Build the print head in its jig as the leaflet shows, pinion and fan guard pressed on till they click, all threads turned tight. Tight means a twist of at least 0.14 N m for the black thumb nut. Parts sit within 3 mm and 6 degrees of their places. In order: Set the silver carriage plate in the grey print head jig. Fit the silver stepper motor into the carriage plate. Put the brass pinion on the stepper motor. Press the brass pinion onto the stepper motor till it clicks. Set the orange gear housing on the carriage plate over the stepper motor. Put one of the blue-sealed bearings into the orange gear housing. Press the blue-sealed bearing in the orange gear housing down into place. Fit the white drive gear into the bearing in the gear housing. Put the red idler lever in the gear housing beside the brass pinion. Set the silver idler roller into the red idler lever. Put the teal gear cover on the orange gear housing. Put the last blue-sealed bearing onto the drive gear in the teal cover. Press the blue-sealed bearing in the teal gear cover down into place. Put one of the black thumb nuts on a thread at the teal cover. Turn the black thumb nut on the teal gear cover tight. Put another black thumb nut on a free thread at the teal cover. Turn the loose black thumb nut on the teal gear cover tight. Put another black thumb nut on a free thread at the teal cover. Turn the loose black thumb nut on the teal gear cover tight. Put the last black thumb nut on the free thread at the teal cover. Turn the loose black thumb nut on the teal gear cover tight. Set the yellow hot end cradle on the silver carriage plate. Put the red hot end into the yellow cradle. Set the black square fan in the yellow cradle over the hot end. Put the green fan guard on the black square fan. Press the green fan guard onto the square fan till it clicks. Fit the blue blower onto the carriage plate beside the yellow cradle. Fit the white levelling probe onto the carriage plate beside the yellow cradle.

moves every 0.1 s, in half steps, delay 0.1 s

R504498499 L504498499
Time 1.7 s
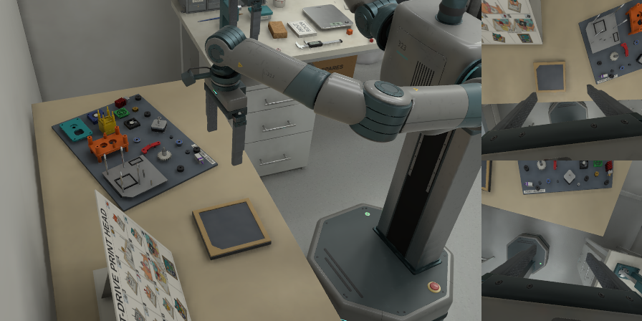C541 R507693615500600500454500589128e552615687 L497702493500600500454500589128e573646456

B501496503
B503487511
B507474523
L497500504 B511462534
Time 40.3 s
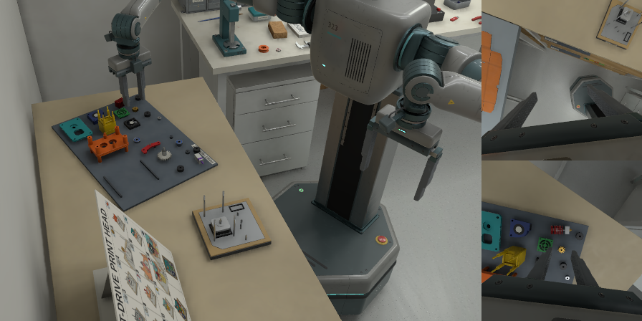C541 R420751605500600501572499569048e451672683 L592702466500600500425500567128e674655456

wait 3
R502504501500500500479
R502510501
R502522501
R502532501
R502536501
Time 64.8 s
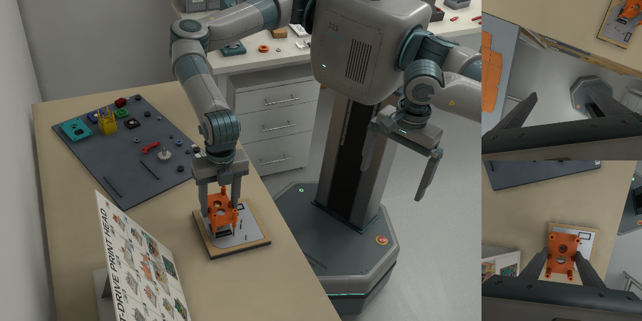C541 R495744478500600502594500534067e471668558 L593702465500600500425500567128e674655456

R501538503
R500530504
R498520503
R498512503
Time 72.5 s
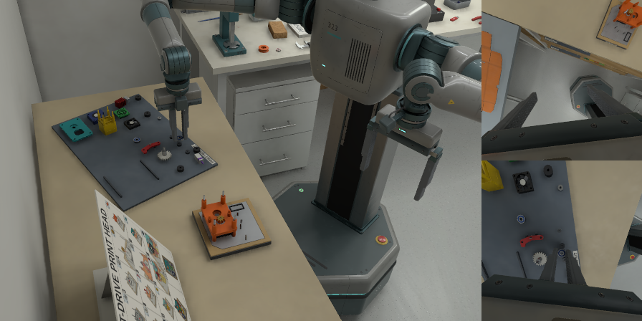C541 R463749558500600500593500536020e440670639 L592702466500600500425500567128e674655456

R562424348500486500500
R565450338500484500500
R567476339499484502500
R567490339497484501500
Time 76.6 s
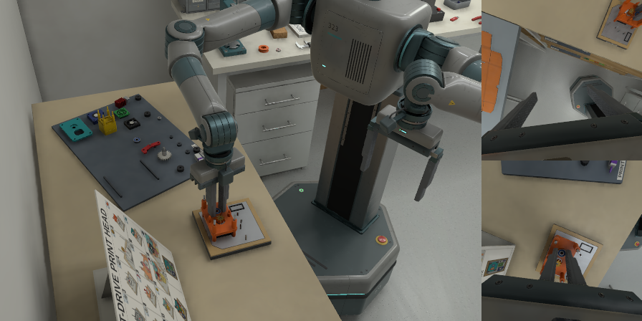C541 R494748482500600501582500558020e468670562 L593702465500600500425500567128e674655456

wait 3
R501502503
R501504503
R501508503
R500512504
R500516504
R500520504
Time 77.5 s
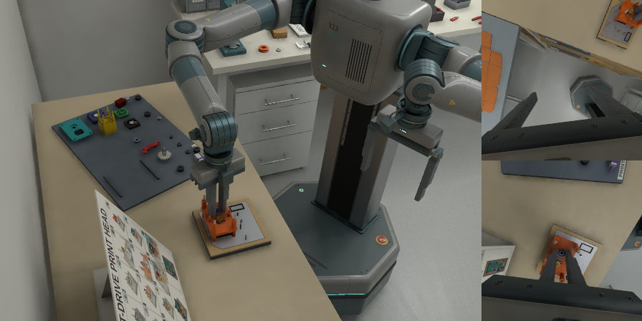C541 R494748482500600501582500558020e468671562 L593702466500600500425500567128e674655456

R500522504
hold
hold
hold
R500514504
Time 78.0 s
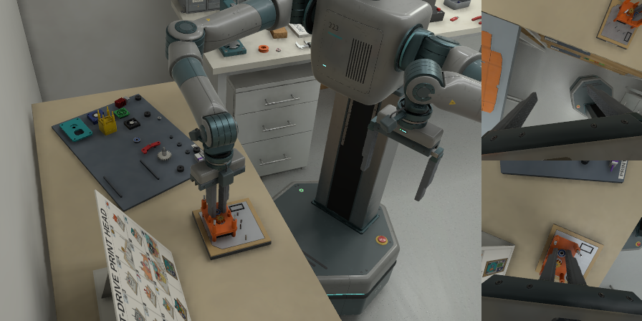C541 R494749482500600500582500558020e468671562 L593702466500600500425500567128e674655456

R500510504
R500508504
R500504504
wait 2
R500504504500500500510
R500504504500500500508
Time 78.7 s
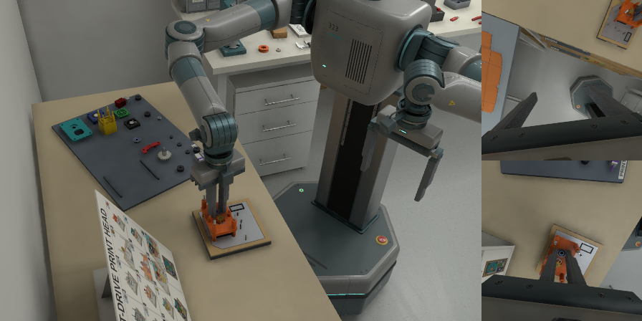C541 R494749482500600500582500558020e468671562 L593702465500600500425500567128e674655456

hold
R499502502
R499500502
R499496502
R499490502
R499488502
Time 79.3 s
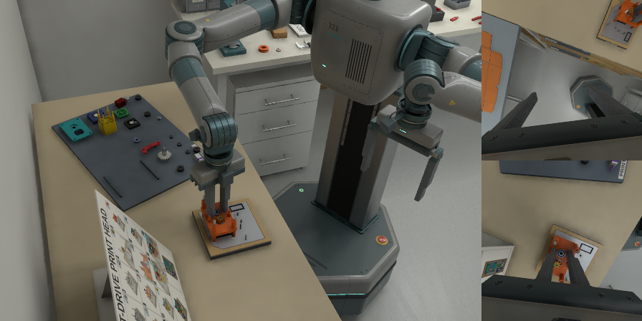C541 R494749482500600501582500558028e468671562 L593702465500600500425500567128e674655456

R501486503
hold
hold
hold
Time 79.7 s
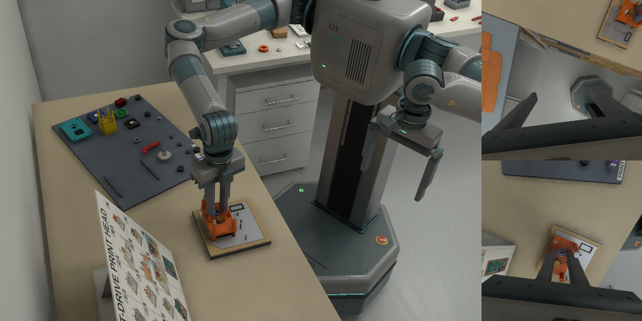C541 R494747482500600500582500558028e468670562 L593702465500600500425500567128e674655456

hold
R499498502500500500472
hold
R501498503
hold
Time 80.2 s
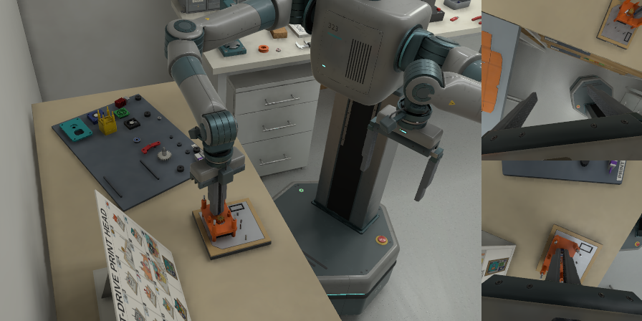C541 R493747482500600501582500558000e468670562 L593702465500600500425500567128e674655456

hold
R501500503
R501504503
R501508503
R501512503
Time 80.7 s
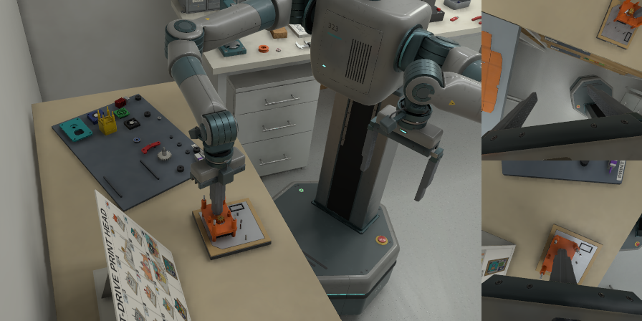C541 R494748482500600501582500558000e468670562 L593702465500600500425500567128e674655456

R498514503
R498518503
R498522503
R498526503
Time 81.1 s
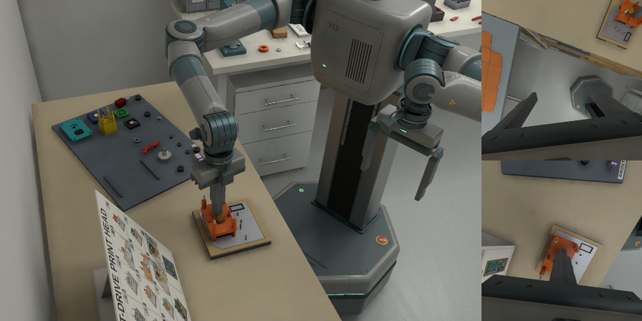C541 R494748482500600500582500558000e468671562 L593702466500600500425500567128e674655456

R498528503
hold
R500522504
hold
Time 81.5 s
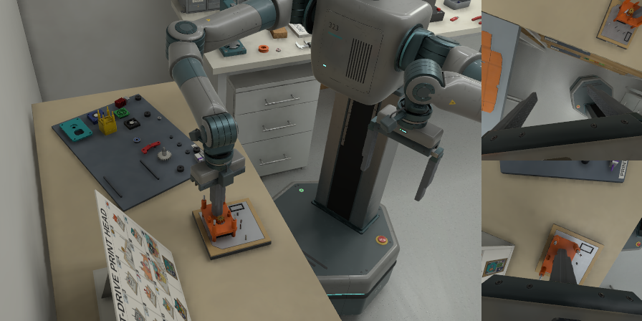C541 R494749482500600500582500558000e468671562 L593702466500600500425500567128e674655456

hold
R500518504
R500512504
R500508504
R500502504
hold
R500500504
hold
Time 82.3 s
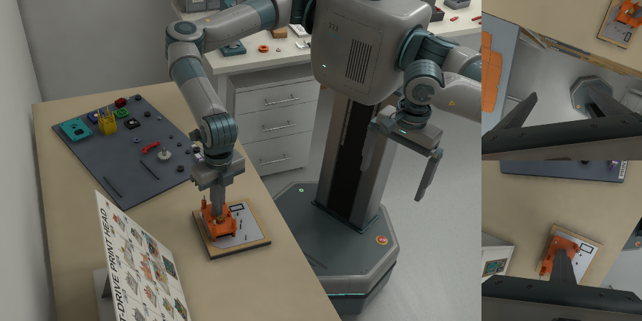C541 R494749482500600500582500558000e468671562 L593702465500600500425500567128e674655456

hold
R500498504500500500526
R500494504
R501484503
R501470503
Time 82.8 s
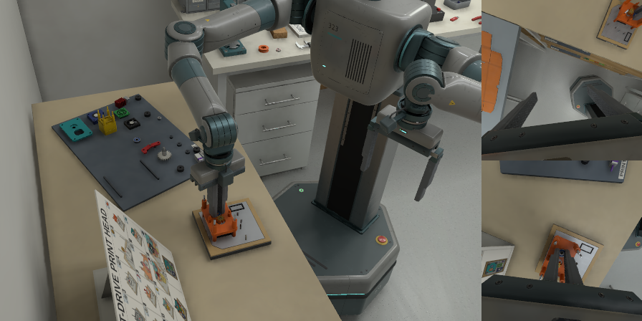C541 R494749482500600500582500558026e468671562 L593702465500600500425500567128e674655456

R501446503
R501426503
R501428503
R500446504
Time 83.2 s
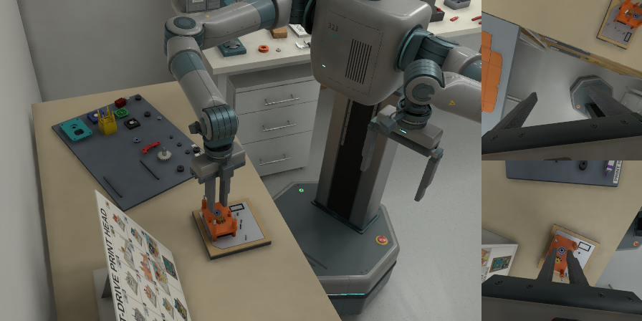C541 R494742482500600500582500558026e468667563 L593702465500600500425500567128e674655456

R488472519
R476486539
R451494575500498500500
R430498609500496500500
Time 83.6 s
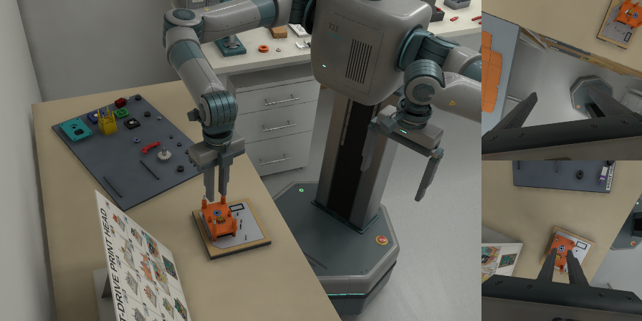C541 R492735484499600501582500558026e466663565 L593702465500600500425500567128e674655456

R414500635e418494625
R408500645501496498500
R406502649501496498500
R404506650503494499500
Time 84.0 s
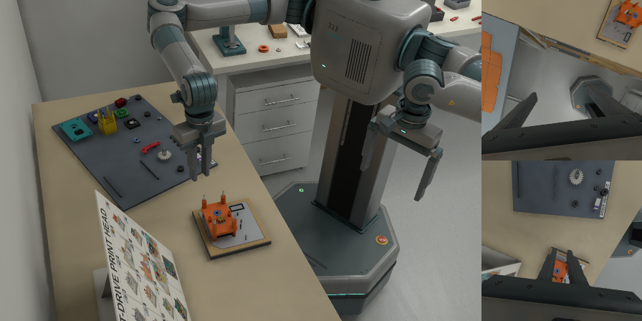C541 R479735504499600500581501559026e453662584 L592702466500600500425500567128e674655456

R403520652503494499500
R406538649503494499500
R413550637501496498500e469526641
R426552619500496500500
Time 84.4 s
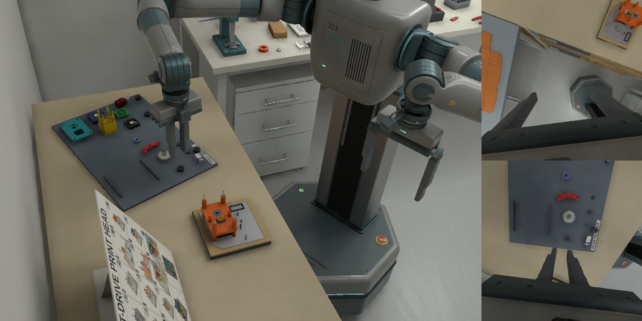C541 R463738528500600500579500562026e443664611 L593702465500600500425500567128e674655456

R447538585
R469524554
R485510524
hold
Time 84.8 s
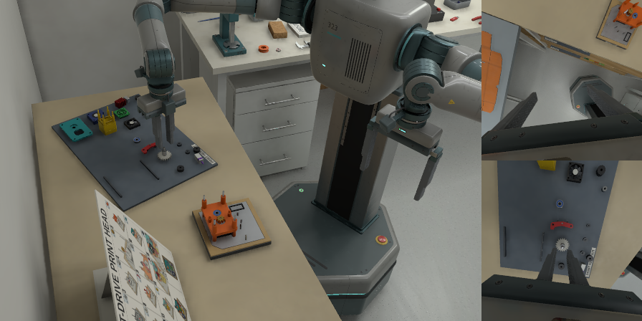C541 R452745545500600500577500563026e440668629 L592702466500600500425500567128e674655456

hold
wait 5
R502500501
hold
hold
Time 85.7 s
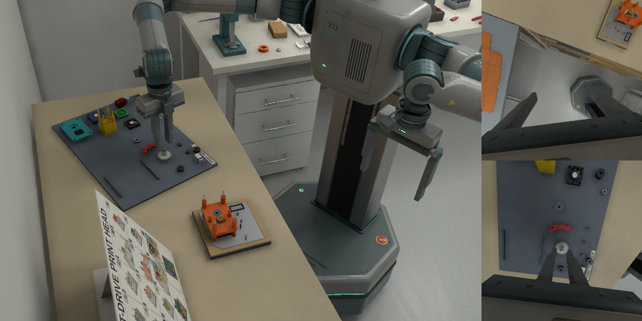C541 R452746546500600500577500563026e440668629 L593702466500600500425500567128e674655456

R502498501
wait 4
R501506503
R501514503
R501528503
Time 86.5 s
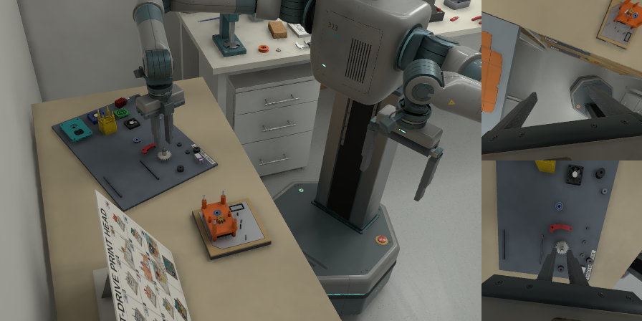C541 R452746546500600500577500563026e440668629 L593702466500600500425500567128e674655456

R501536503
R501538503
R501534503
R502522501
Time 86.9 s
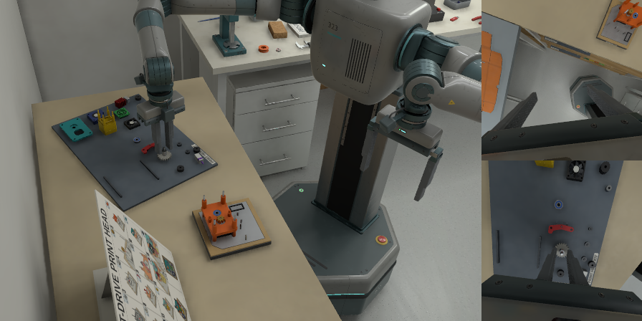C541 R452753546500600501577500563026e440671629 L593702465500600500425500567128e674655456

R502512501
hold
hold
hold
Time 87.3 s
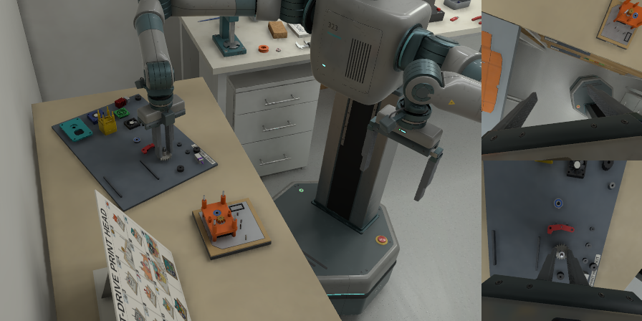C541 R452755546500600500577500563026e440673629 L593702466500600500425500567128e674655456

hold
hold
R501498503500500500474
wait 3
R502492501
R502480501
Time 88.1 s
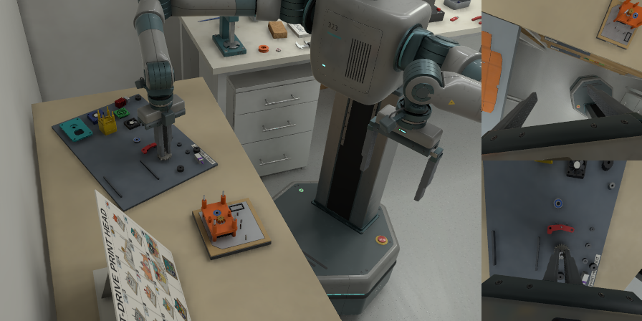C541 R452755546500600500577500563012e440673629 L593702465500600500425500567128e674655456

R507454493500494500500
R515422476500486500500
R534398446500470500500
R554388409500452500500e514444401
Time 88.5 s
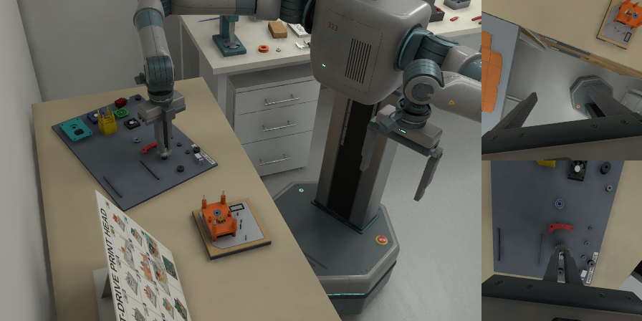C541 R453749545500600500576500566012e440670628 L592702466500600500425500567128e674655456

R576402378500434500500e526444363
R588428359500424500500
R592458352500420500500
R591480349500418500500
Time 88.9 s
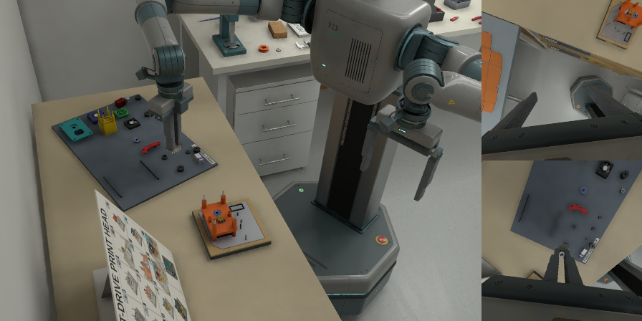C541 R463732526500600501550500587012e443661609 L593702465500600500425500567128e674655456

R590492351499418502500
R590498351497418501500
R585498360497424501500
R577500376497432501500
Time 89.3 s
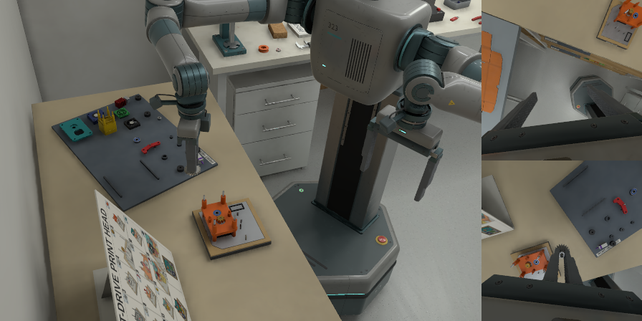C541 R478730501500600501504499600012e454661582 L593702465500600500425500567128e674655456

R559500405497448501500
R538502439497464501500
R517508468497480501500
R505518489
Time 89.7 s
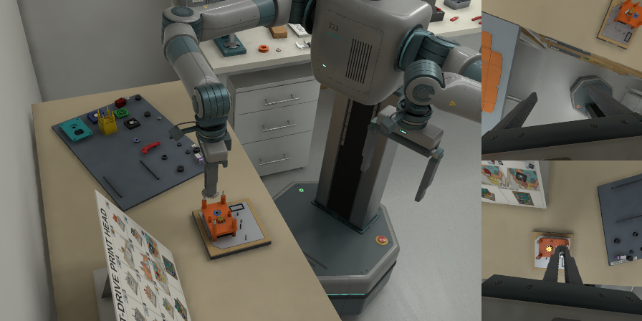C541 R490730482499600501470499595012e467662564 L593702465500600500425500567128e674655456

R501526498
R501528503
R501520503
R501512503
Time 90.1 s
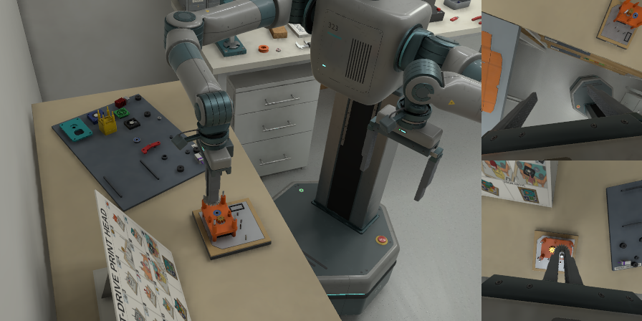C541 R491734480499600500466500594012e468665563 L593702465500600500425500567128e674654456

hold
hold
hold
hold
hold
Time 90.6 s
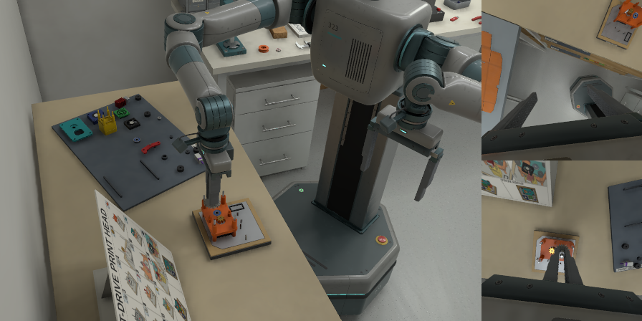C541 R491736480499600500466500594012e468666563 L593702465500600500425500567128e674655456

R500498504
R499498506
hold
hold
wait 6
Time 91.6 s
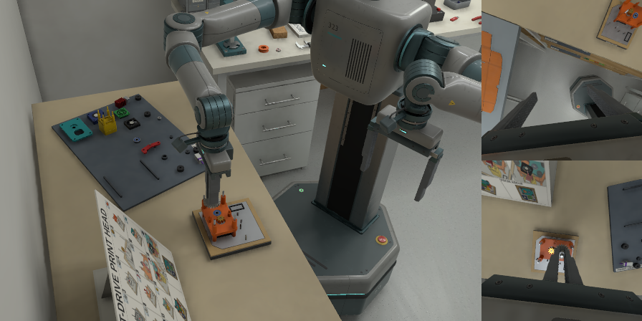C541 R490736481499600500466500594012e467666563 L593702465500600500425500567128e674655456

hold
R504502505
R508508505
R516518508
R520528510497500501500
R518532509
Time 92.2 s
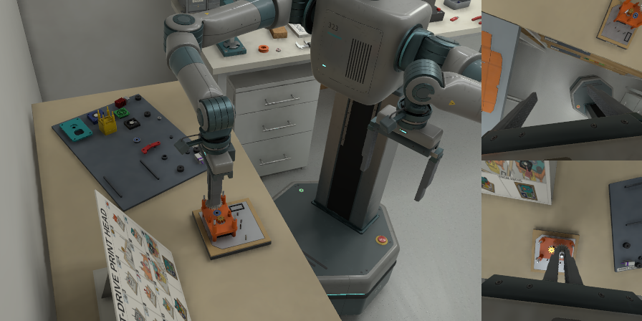C541 R492738481499600500466500594012e467666563 L593702465500600500425500567128e674655456

R510530506
R504524505
R501518503
R501510503
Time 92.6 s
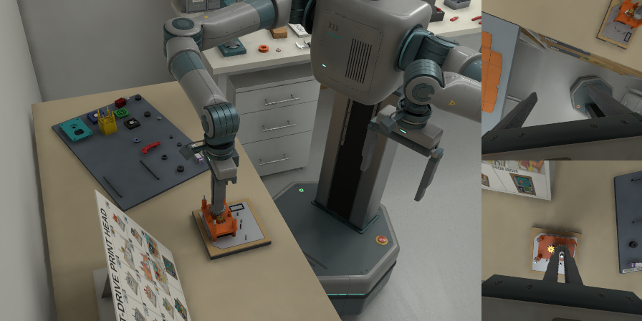C541 R494743482499600499466501594012e467669563 L593702465500600500425500567128e674655456

R501506503
hold
hold
hold
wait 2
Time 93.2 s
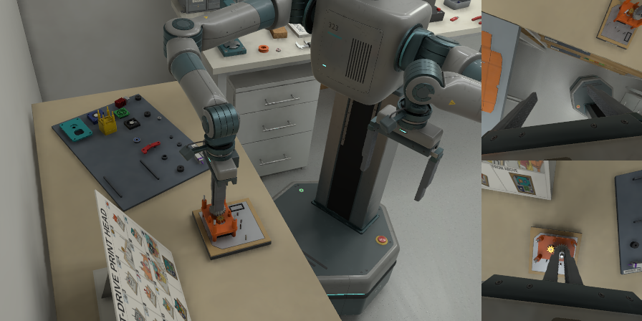C541 R494744482499600498466501594012e467670563 L593702465500600500425500567128e674655456

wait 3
R499502502
R499498502
R499496502501504498500
R499496502501508498500
R501498503500508500500
R500498504
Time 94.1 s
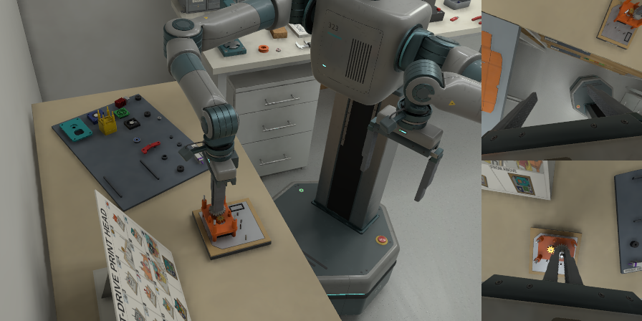C541 R494744482500600499468501595012e467670563 L593702465500600500425500567128e674655456

R500500504
R500500504500502500500
R501502503
hold
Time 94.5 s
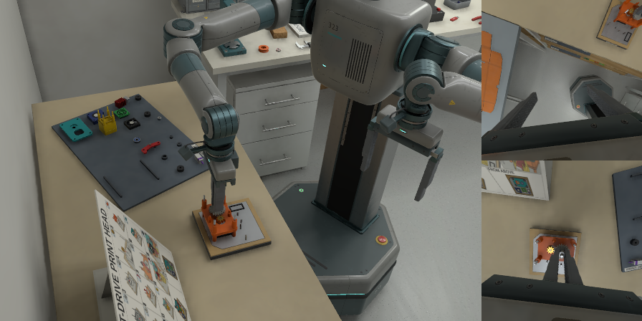C541 R494744482499600499470501595012e467670563 L593702465500600500425500567128e674655456

hold
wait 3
R501500503
hold
hold
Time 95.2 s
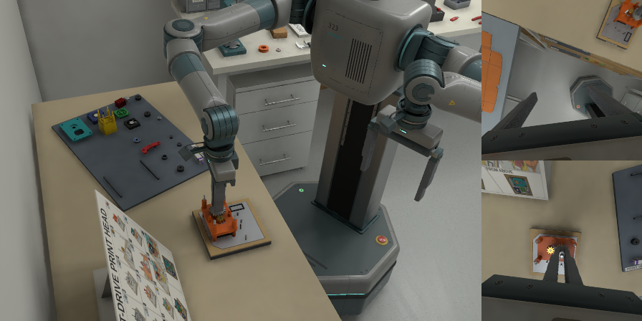C541 R494744482499600499471500596012e467670563 L593702465500600500425500567128e674655456

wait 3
R498500503
R498502503
R498506503
R500510504
R501512503
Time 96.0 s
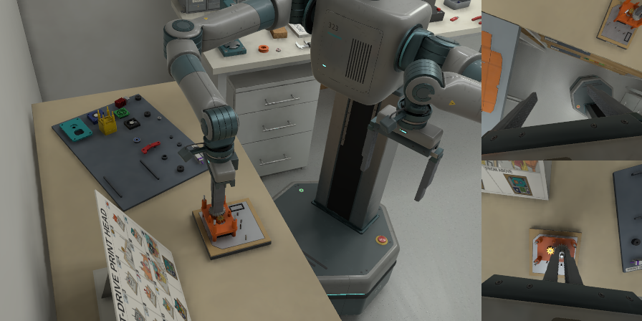C541 R494745482499600499471501596012e467671563 L593702465500600500425500567128e674655456

R501512503
R501514503
R501518503
R501520503
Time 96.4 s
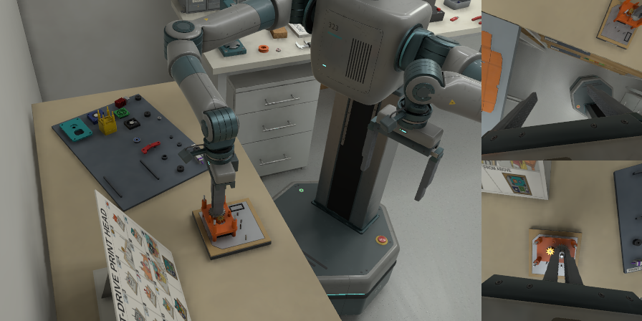C541 R494746482499600499471501596012e467671563 L593702466500600500425500567128e674654456

hold
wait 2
R500516504
R500512504
R500506504
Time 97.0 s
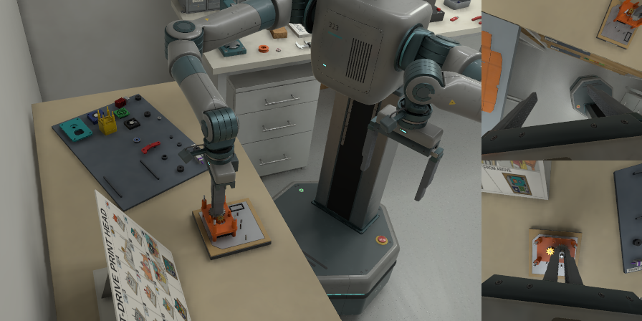C541 R494746482499600499471501596012e467671563 L593702466500600500425500567128e674655456

R500502504
R500500504
hold
hold
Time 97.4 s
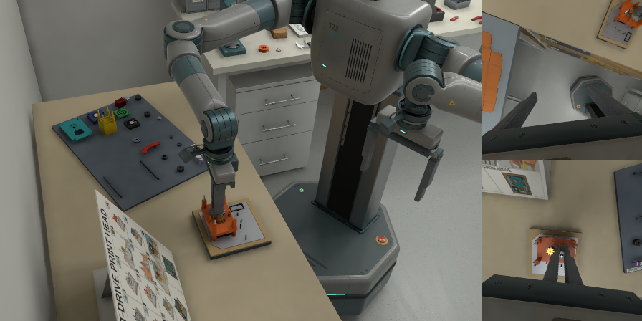C541 R494746482499600499471501596012e467671563 L593702465500600500425500567128e674655456

R501500503500500500513
hold
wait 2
R501490503
R501478503
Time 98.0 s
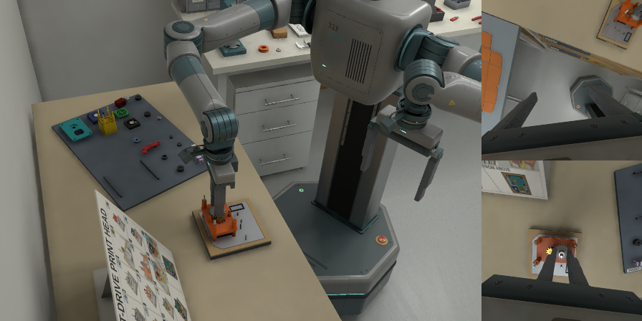C541 R494746482499600499471500596025e467671563 L593702465500600500425500567128e674655456

R501460503e503470499
R500442504e503460499
R500438504e503464499
R499452506
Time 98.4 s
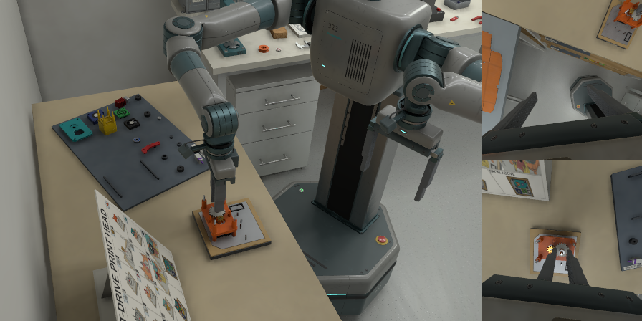C541 R494741482499600499471501596025e467667563 L593702465500600500425500567128e674655456

R491474518500498500500
R475490541500496500500
R452496574500492500500
R430498609500488500500
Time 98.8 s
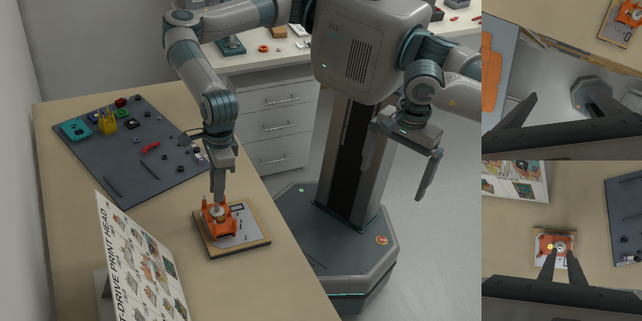C541 R493735484499600499470501595025e465664566 L593702465500600500425500567128e674655456

R416498636500486500500
R408498648501486498500
R406498651503486499500
R404498650503486499500e441500649
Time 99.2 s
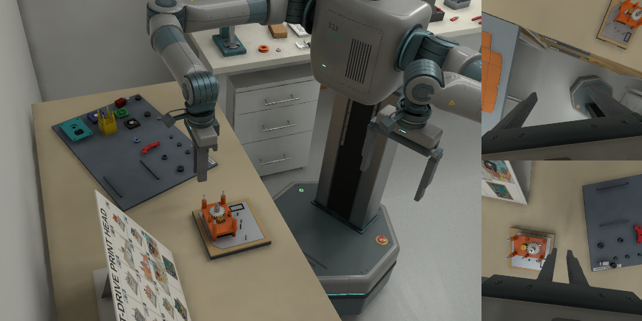C541 R480735504499600498463501593025e452664586 L593702466500600500425500567128e674655456

R405506653503484499500e450506653
R405518653503484499500e460510656
R405536653503486499500e470526655
R406556648503486499500e481530653
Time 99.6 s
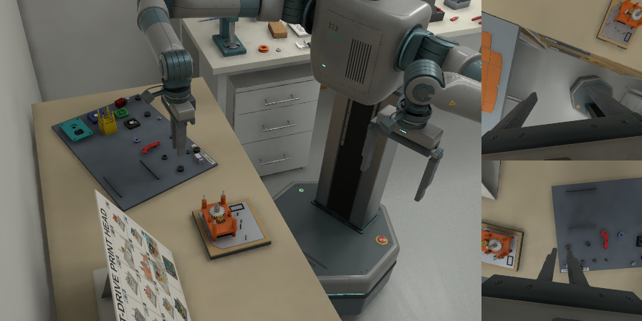C541 R463736529499600499455501589025e442665612 L593702465500600500425500567128e674655456

R413562637502486501500 Le496496500
R426560619502488501500
R446542587500492500500
R467528557
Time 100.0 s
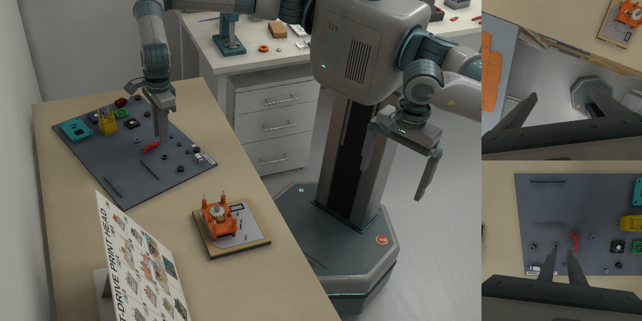C541 R448745552500600499448500585025e440669637 L592702466500600500425500567128e674654456

R485514528500498500500
R495504511502498501500
hold
hold
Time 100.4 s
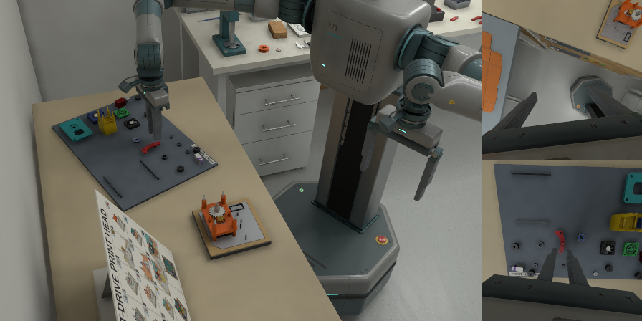C541 R444750560500600499446500584025e440671645 L592702466500600500425500567128e674654456

hold
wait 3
R503498499
hold
R503498499
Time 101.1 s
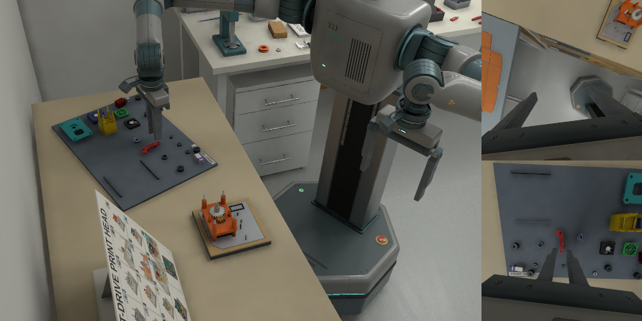C541 R444749560500600500446500584025e440671644 L592702466500600500425500567128e674654456

hold
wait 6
R502506501
R502514501
R502526501
